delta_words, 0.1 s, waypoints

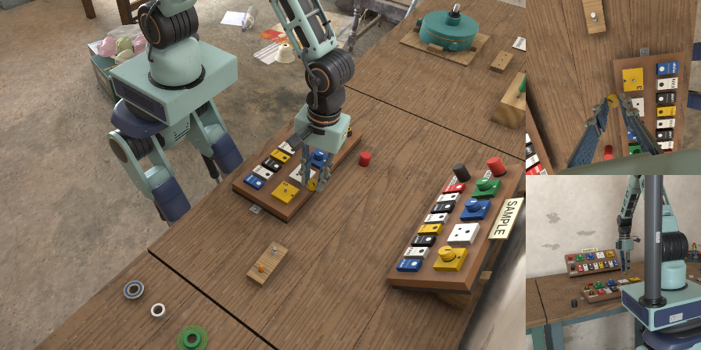R 125 689 621, 0 100 0, -88 0 48, 24. Base. Camera 777, 1 74 68, 100 -2 0

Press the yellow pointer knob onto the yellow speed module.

R left 38 away 2 ccw 25 close 10 B500500500
